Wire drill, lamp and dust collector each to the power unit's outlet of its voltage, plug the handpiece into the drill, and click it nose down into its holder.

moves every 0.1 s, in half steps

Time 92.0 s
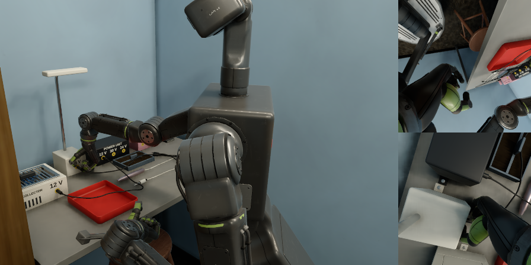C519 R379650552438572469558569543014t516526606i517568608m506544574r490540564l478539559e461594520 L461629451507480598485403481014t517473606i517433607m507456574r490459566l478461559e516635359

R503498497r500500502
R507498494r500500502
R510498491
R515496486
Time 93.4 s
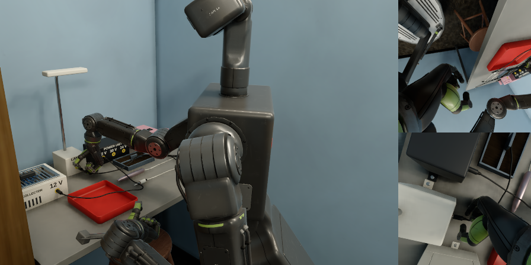C519 R384649547438572469559568543011t517529606i518565608m506544574r490540566l479539559e468605518 L461629451507480598485403481014t517473606i517433607m507456574r490459566l478461559e516635359

Rt500504500i500495500
Ri500495500
Rt500501500i501495500
Rt500501500i501495500
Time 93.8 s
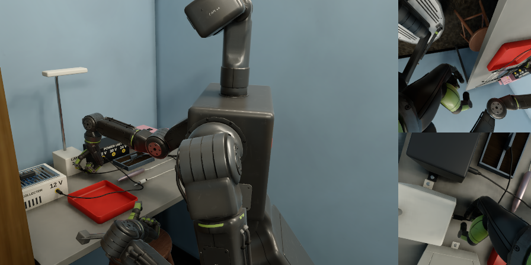C519 R384649548438572469559568543005t518532606i518559608m506544574r490540566l479539559e468605518 L461629451507480598485403481014t517473606i517433607m507456574r490459566l478461559e516635359

Rt500503500i500495500
Rt500504500i500495500
Ri500501500
Rt500503500
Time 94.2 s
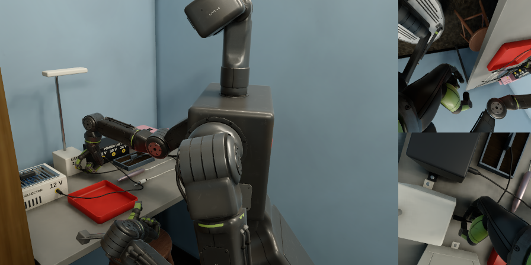C519 R384649548438572470559568543000t518536606i519557608m506544574r490540566l479539559e468605518 L461629451507480598485403481014t517473606i517433607m507456574r490459566l478461559e516635359

Rt500503500
Rt500503500
Rt500503500
Rt500499500i500499500
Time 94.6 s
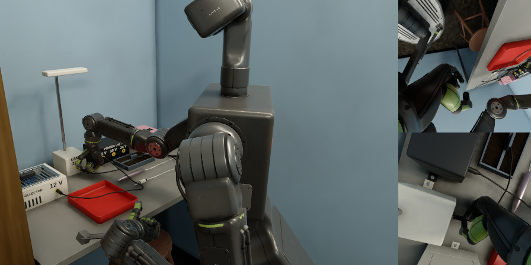C519 R384649548438572470559568543000t517538607i519559608m506544574r490540566l479539559e468605518 L461629451507480598485403481014t517473606i517433607m507456574r490459566l478461559e516635359

Rt501511493i502488493m500500498r500500498l500500499
Rt503518487i504481488m500500497r500500497l501500497
Rt503519487m500500497
Rt503519487i503484489m500500497r500500497l501501497
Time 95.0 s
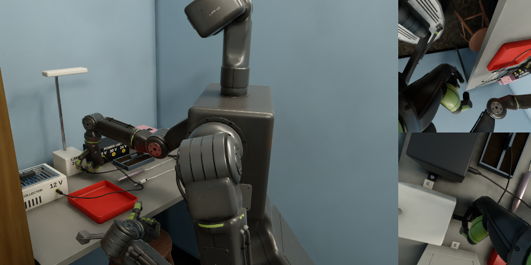C519 R384649547438572469558568543000t517540605i519554606m507544571r490540563l479539557e468605518 L461629451507480598485403481014t517473606i517433607m507456574r490459566l478461559e516635359

Ri504483489m500500497r500500497l501501497
Rt504520486m500500497
Rt504520486i504482488m500500497r500500497l500500498
R500496500t504522485i504481487m500500497l500500498
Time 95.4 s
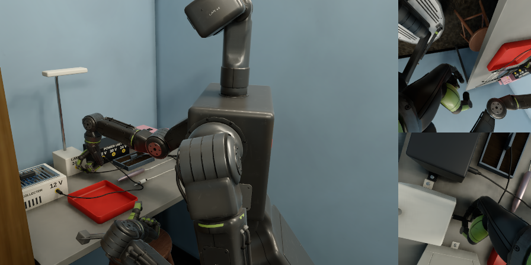C519 R384649547438572469559568543000t517540606i519554606m507544567r490540560l479540554e468605518 L461629451507480598485403481014t517473606i517433607m507456574r490459566l478461559e516635359

R497496503t504522484m500500497r500501497l500500498
R495496505t505524482i505479485m500500497l500501498
R494496508t506526479i506476481m500500497r500501498
R492496508t507528475i507474478m500501498r500501498
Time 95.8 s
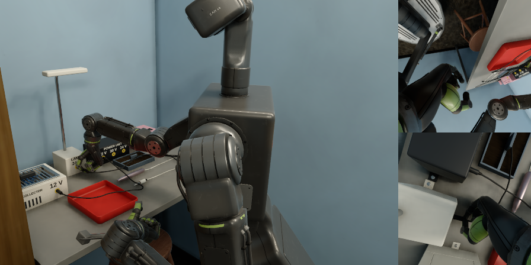C519 R384650548438572469559568543000t516541606i519555607m507544564r490541557l479541552e467603518 L461629450507480598485403481014t517473606i517433607m507456574r490459566l478461559e516635359

R490496509t507529475l500501499
R488494511r499501499
R487494513r499502499
R485494516
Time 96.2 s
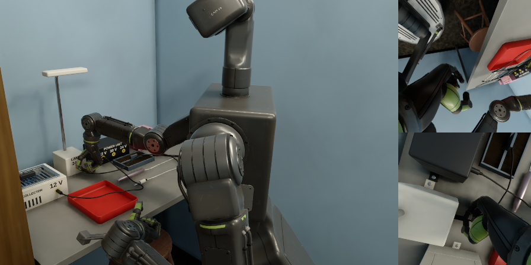C519 R383649548439573469559568543000t515543605i519556607m507545563r490543556l478542551e465601518 L462629450507480598485403481014t517473606i517433607m507456574r490459566l478461559e516635359

R483496516i507472477
R484496518
hold
R484496518
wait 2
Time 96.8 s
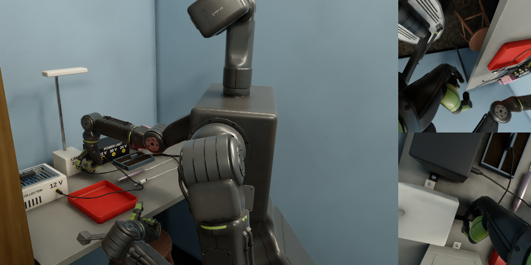C519 R383649548439573469560568543000t515543605i519557607m507545563r490543556l478542551e465600518 L462629450507480598485403481014t517473606i517433607m507456574r490459566l478461559e516635359

R482494519
R480492519
R478492520
R476490522
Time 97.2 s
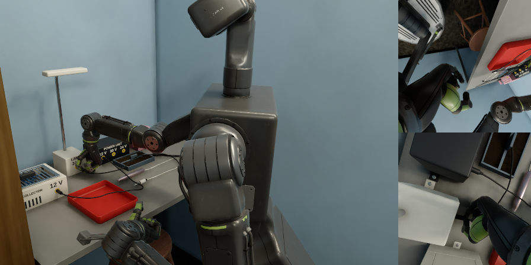C519 R383649548439573469560568542000t515544605i519557606m507545563r490543556l478542551e464600518 L462629450508480598485403481014t517473606i517433607m507456574r490459566l478461559e516635359

hold
hold
R487494513
R494496508
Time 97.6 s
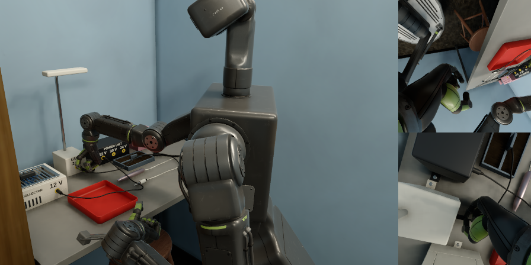C519 R382649548439573470560568542000t515545605i519558606m507545563r490543556l478542551e464599518 L462629450507480598485403481014t517473606i517433607m507456574r490459566l478461559e516635359

R500498502
R505498497
hold
R503498497
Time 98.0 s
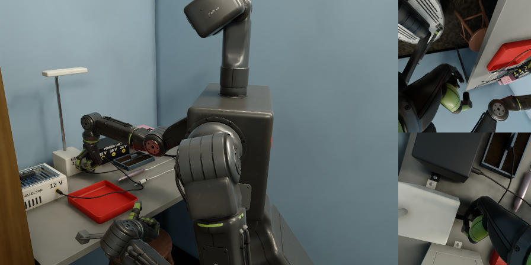C519 R382649548438572470559568543000t515544605i519557606m507545563r490543556l478542551e466603518 L461629451507480598485403481014t517473606i517433607m507456574r490459566l478461559e516635359

hold
hold
Rt508525476i507471478
Rt506518485i505477485m500500502r500499502l500499501
